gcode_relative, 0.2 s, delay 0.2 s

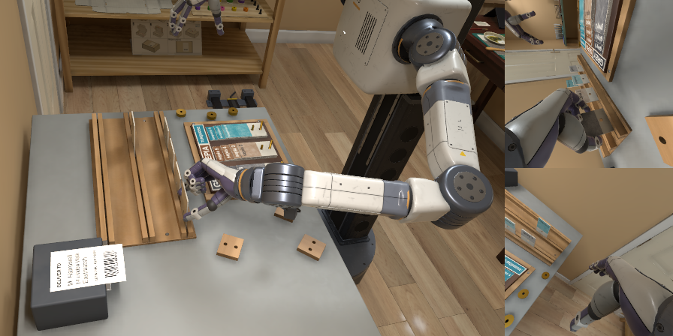R 520 -115 192, 0 0 -100, 100 0 0, 96, tips 15 -12 123, 21 106 124, 4 106 125, -13 107 122, -28 104 102. L 631 340 59, 77 -2 -64, 3 100 0, 34, tips 15 -11 125, 15 -77 125, 6 -44 74, -10 -41 66, -22 -39 59. Camera 799 936 731, -33 -67 -67, -94 29 17

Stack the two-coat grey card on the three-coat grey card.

T2 G91 G1 X0.0 Y-0.1 Z7.4 A0.0 B0.0 C0.0 S18.7
T2 M100 (thumb) 0.0 -1.1 -0.1
T2 M100 (index) -0.1 1.4 -0.6
T2 M100 (middle) 0.0 -0.1 -2.9
T2 M100 (ring) 0.0 0.0 -1.5
T2 M100 (little) -0.1 0.5 -1.6
